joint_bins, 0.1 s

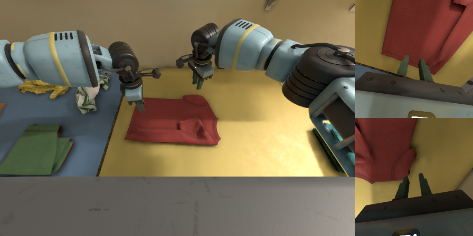R joints 115 10 -97 55 -90 79 -73, 646 -90 81, 5 0 -100, 88 47 4, 26. L joints 122 32 -107 95 -88 74 -19, 526 148 80, 0 -1 -100, -99 -14 0, 26. Torso joints 388. Base. Head 0 58. Camera 190 0 517, 53 0 -85, 0 -100 0

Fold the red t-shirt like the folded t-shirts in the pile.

127 128 128 127 128 129 135 68 127 126 129 120 130 129 118 68 128 128 128 128 128 128
